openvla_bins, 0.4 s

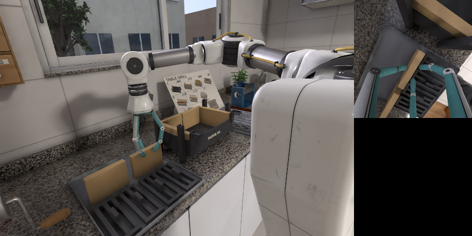R -107 113 650, 7 93 35, 70 21 -68, 41, tips 0 -27 200, 23 14 200, -23 14 200. Base. Camera 421, -7 -93 -35

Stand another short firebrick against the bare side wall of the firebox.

128 129 128 128 128 128 10 128 139 125 114 121 123 141 121 123 128 128 128
